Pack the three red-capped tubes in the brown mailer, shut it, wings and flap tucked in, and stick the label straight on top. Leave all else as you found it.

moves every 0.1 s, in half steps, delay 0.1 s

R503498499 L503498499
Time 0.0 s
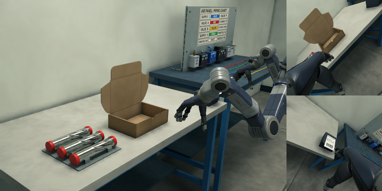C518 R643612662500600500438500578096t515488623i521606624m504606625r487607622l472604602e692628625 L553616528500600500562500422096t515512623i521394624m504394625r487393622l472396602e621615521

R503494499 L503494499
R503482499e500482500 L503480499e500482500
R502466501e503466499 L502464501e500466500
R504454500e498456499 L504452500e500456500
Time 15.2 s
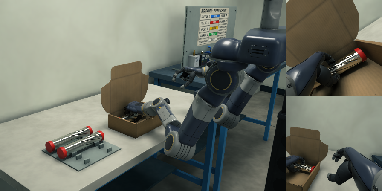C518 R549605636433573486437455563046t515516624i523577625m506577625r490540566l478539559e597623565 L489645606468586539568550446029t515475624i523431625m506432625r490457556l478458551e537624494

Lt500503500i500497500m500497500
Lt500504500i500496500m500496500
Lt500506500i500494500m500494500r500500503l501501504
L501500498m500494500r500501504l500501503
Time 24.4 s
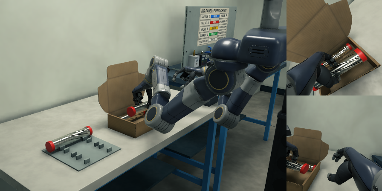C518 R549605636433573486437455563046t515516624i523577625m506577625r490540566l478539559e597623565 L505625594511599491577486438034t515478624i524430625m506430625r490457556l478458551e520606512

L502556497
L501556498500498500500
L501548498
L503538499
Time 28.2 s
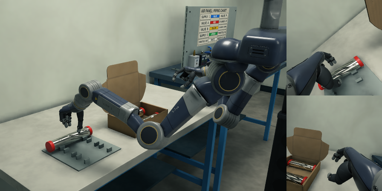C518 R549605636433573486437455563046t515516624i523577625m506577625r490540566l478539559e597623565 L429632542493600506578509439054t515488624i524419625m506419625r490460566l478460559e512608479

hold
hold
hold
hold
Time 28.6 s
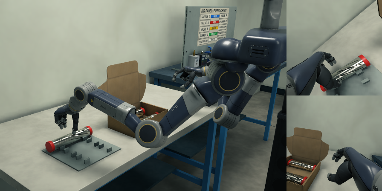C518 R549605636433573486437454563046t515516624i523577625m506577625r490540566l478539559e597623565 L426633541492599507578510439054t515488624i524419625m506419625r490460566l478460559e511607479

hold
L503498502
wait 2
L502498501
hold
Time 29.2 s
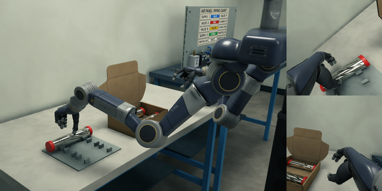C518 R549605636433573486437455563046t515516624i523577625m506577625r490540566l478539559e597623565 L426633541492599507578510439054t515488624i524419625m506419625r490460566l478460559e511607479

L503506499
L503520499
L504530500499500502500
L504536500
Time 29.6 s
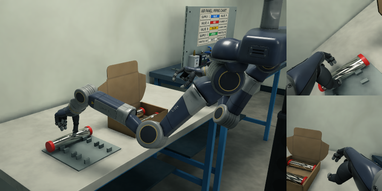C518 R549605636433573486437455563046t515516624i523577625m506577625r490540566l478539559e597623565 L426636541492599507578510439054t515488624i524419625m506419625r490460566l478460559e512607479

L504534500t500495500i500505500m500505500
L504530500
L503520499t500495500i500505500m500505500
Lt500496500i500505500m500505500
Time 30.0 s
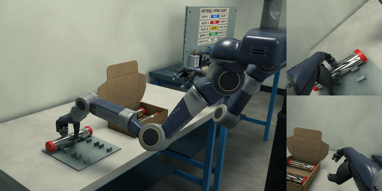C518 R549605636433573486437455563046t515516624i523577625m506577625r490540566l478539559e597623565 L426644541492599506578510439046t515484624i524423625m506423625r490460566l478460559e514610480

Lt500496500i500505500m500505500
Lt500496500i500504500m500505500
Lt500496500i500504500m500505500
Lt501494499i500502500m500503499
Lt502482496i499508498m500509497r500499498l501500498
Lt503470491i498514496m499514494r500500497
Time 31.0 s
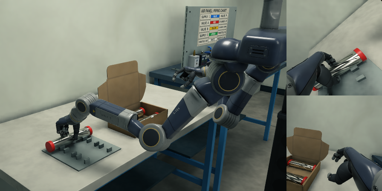C518 R549605636433573486437455563046t515516624i523577625m506577625r490540566l478539559e597623565 L426644541492599506578510439034t515478624i523430625m506429625r490460563l479460556e514610480

Lr500500497l500500498
hold
Lt503466488r500499497l500499498
hold
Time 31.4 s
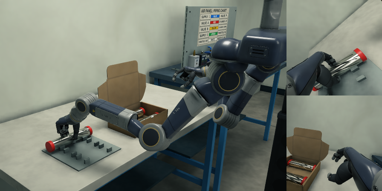C518 R549605636433573486437455563046t515516624i523577625m506577625r490540566l478539559e597623565 L426644541492599506578510439034t515479624i523430625m506430626r490460559l479460554e514610480

L501490498
L501468498r500499499l500499498e490488494
L504442500e484484491
L521430507
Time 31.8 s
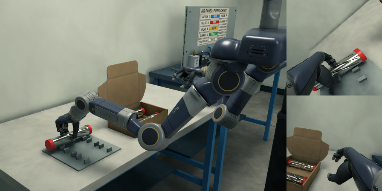C518 R549605636433573486437455563046t515516624i523577625m506577625r490540566l478539559e597623565 L426640541492599506578510439034t515478624i523430625m506430626r490459557l478459551e514609479

L544432516502500501500r499499499
L570444526502500504500
L591462534502500504500
L601470537502500504500
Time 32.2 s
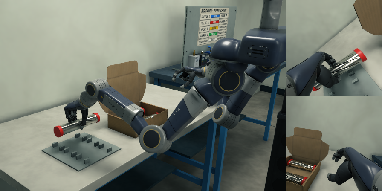C518 R549605636433573486437455563046t515516624i523577625m506577625r490540566l478539559e597623565 L437628545490599508578513439034t515478624i523430625m506430626r490458556l478458551e515611478

L602472540502500504500
L598478551
L591486563503502502500
L583492573502502504500e511508525
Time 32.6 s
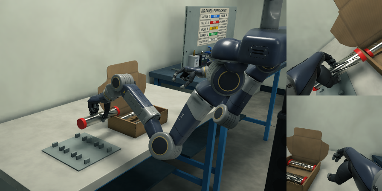C518 R549605636433573486437455563046t515516624i523577625m506577625r490540566l478539559e597623565 L458623556487599510578516439034t515478624i523430625m506430626r489458556l478458551e523618480

L577496579502500504500e504500530
L573496581e500498537
L572498583503502502500e499496543
L571496582e498494545
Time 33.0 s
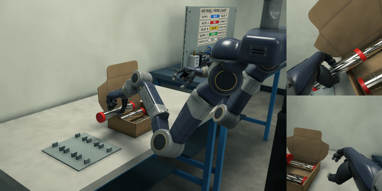C518 R549605636433573486437455563046t515516624i523577625m506577625r490540566l478539559e597623565 L475623573484598512577519439034t515478624i523430625m506430626r489458556l478458551e525619487

L572496580502500504500e497490549
L572496580502500504500e496488551
L568498575502500504500e497484554
L555496561502500504500e499486546
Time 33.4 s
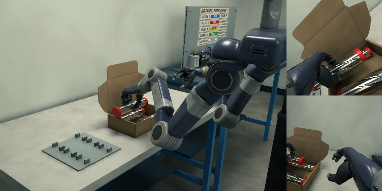C518 R549605636433573486437455563046t515516624i523577625m506577625r490540566l478539559e597623565 L490624592482597514576522439034t515478624i523430625m506430626r489458556l478458551e525617498

L538496542e500488532
L521496519
hold
hold
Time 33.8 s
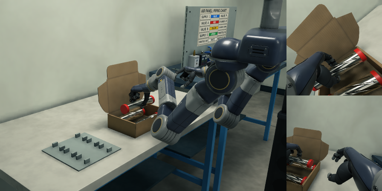C518 R549605636433573486437455563046t515516624i523577625m506577625r490540566l478539559e597623565 L497624600481597514576524440034t515478624i523430625m506430626r489458556l478458551e525614505

L501494498
L501498498
L501520498502500501500
L502542497
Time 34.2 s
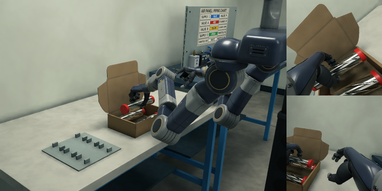C518 R549605636433573486437455563046t515516624i523577625m506577625r490540566l478539559e597623565 L497625600481597515576524440034t515478624i523430625m506430626r489458556l478458551e525614505

L502554497
L502556497
L502550497
L501538498503500499500
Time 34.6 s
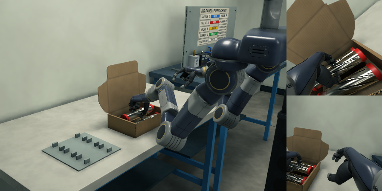C518 R549605636433573486437455563046t515516624i523577625m506577625r490540566l478539559e597623565 L497638600481597515576524440034t515478624i523430625m506430626r489458556l478458551e530619501

L504532498t502468489i499517495m500518493r500499499
L504530498500500500500t501475493i499513497m500514495r500499500
L501512498t500491498i499504499m500505498
Lt501500500i499498500m499499500r500501500
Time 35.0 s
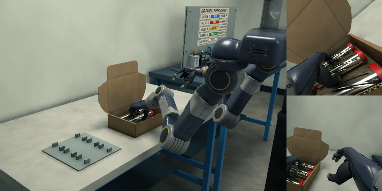C518 R549605636433573486437455563046t515516624i523577625m506577625r490540566l478539559e597623565 L497645600481597516576525440034t514479624i524430625m507430626r490457556l478458551e532621499

L501500498t501501499i500497500m499497500
Lt501502499i500496500m499496500
Lt500502499i500496500m500495500
Lt500503500i500498500m500495500
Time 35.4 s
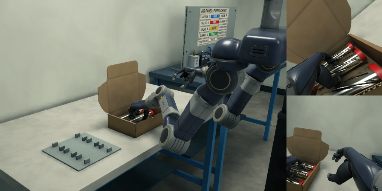C518 R550605636433573486437455563046t515516624i523577625m506577625r490540566l478539559e597623565 L497645600481597516576525440038t515481624i523426626m506429626r490458556l478458551e533621499

Li500499500m500494500
Lt500504500m500494501
Lm500493501
hold
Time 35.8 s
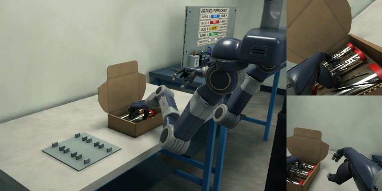C518 R550605636433573486437455563046t515516624i523577625m506577625r490540566l478539559e597623565 L497644600480597516576525440040t515481624i523425626m506427625r490458556l478458551e533621499

Lt500505500m499493501
Lt500506500m499493501
R497500501 L501498498
R480502511498500503500 L501478498t500507500m500493501
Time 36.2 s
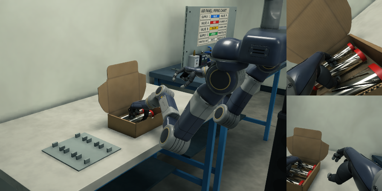C518 R549605636433573486437455563046t515516624i523577625m506577625r490540566l478539559e597623565 L497644600480597516576525440041t515481624i523425626m506426625r490458556l478458551e533621499

R459504523497500505500 L502454497t500507500m500494501e481488510
R437506533496500507500 L501430498t500503500m501500500r500500501l500500501e472480516
R422508543494500510500 L498418492t500500501i500498500r500500503l500500503
R418508547493500512500 L483426469511502497500t500498501m500503499r500501504l500501503
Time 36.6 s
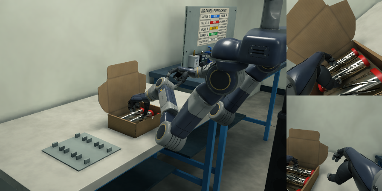C518 R538606642430569483439454564046t515516624i523577625m506577625r490540566l478539559e592620567 L497633599481597516576525440050t515487624i523425626m506420626r490458557l478459551e529619501

R418508547496500511500e457466526 L464444442522504494500t500497500m500502499r500501507l501502505
R417508545496502511500e459464527 L452462422527504493500r500501505l501501503
R415508544496502511500e463464532 L447474412530504492500t500498500r500501504l501502503
R417504545495502509500e467462538 L445478411532504493500r500500502l501501503
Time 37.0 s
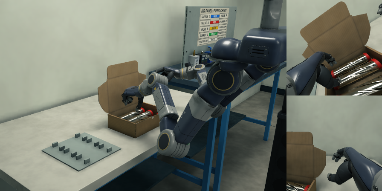C518 R519609653424562479443452566046t515516624i523577625m506577625r490540566l478539559e583613574 L489622587486594532576531443047t515484624i523423626m506422625r490459563l478460556e531622492

R421502545496502507500e472460541 L443478414533504494500r500500502
R440500537e479464536 L436476427533504491500
R458498525501502503500 L426476444533504491500r500500501l500500501
R480500511 L416478470532504493500
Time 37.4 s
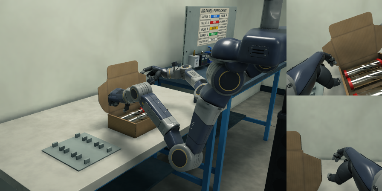C518 R503609662421558478445451568046t515516624i523577625m506577625r490540566l478539559e577604583 L475616570493583555576540450046t515484624i523423626m506422625r490460566l479461559e541627479

R496500502 L407476493529504494500
L404476507527504493500
L404478514527502493500
L411484530526502494500
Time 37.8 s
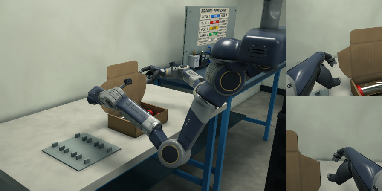C518 R501609663421558479446451568046t515516624i523577625m506577625r490540566l478539559e576603584 L453611570499569572577546457046t515484624i523423626m506422625r490460566l479461559e531622476

L423490546521502496500
L444494549515500497500
L467498538510500499500
R503498499 L487500523e482486515
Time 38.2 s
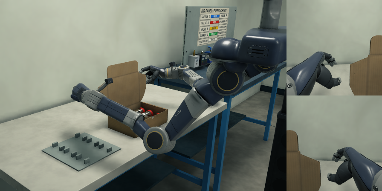C518 R501609663421558479446451568046t515516624i523577625m506577625r490540566l478539559e576603584 L437609579502558581579549463046t515484624i523423626m506422625r490460566l479461559e518614483

Le492494502
hold
hold
hold
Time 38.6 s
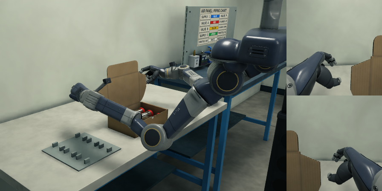C518 R501609663421558479446450568046t515516624i523577625m506577625r490540566l478539559e576603584 L436609580502557582579550463046t515484624i523423626m506422625r490460566l479461559e516612484

hold
L503500502
hold
L504500500
hold
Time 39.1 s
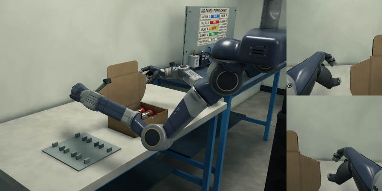C518 R501609663421558479446451568046t515516624i523577625m506577625r490540566l478539559e576603584 L436609581502557582579550463046t515484624i523423626m506422625r490460566l479461559e516612484

hold
hold
R493498484 L516496512
R485498466 L533494523501500498500
R494498458498500499500 L541494517
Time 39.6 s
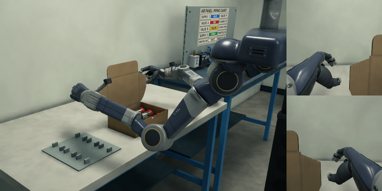C518 R500609662421557479446451568046t515516624i523577625m506577625r490540566l478539559e576604583 L438609582502557582579550463046t515484624i523423626m506422625r490460566l479461559e517613484

R511496456 L545494502
R520494456 L548494493
R519496451t504499500 L552494490499500497500
R512496447488504498500t507499501e506512453 L555496497500496488500t504501500
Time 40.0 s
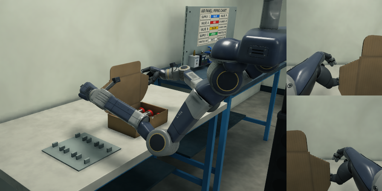C518 R502608653421558479446451568045t510517624i523577625m506577625r490540566l478539559e577608575 L446608583502557582579549464045t512483624i523423626m506422625r490460566l479461559e522617483

R506494448477510496500t509498501 L552494502501490478500t507502501
R504494461471514495500t509499501 L538494506501486470500t507502501
R502494476469516494500 L525492505499486469500t506502500
R498492483472512493500t506498500 L518492505499488469500t505501500
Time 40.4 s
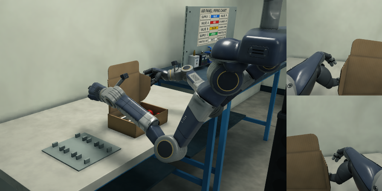C518 R504608644421557476449463578045t514517624i523577625m506577625r490540566l478539559e578610565 L456607582505556582588537469046t514483625i523423626m506422625r490460566l479461559e528621482

R496492486474506492500 L514492508499492474500t505503500
R491490488484490491500t507497501 L511492513496510484500
R488488489496472491500t507495501 L507492516492528493500t505504501
R486490492500464491500 L504490516489534499500t506505501
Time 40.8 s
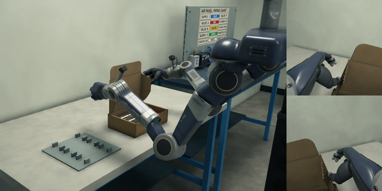C518 R504607641424557469450480584043t514519624i523577625m506577625r490540566l478539559e575606565 L458606584513557581594520471044t514481624i523423626m506422625r490460566l479461559e526619485

R485492494501464489500t506494501 L506490517489536499500t506505501e442454504
R486490492501464489500t506495501 L508490518491536500500
R486490492500464491500 L507490516491536500500t507505500
R487490490505466496500 L509488517494534503500
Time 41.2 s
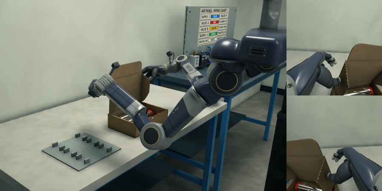C518 R501606640440563451428484567047t515515625i523577625m506577625r490540566l478539559e572600577 L459606586533563570583516446046t514483625i523423626m506422625r490460566l479461559e515610486

R490490490509470500500 L510488515498532508500
R493490489513472510500t505500500e496478528 L513488514505528515500
R496488486516476516500 L515486511511526520500t506501500
R499490486519478520500t504502499 L517488507515524522500
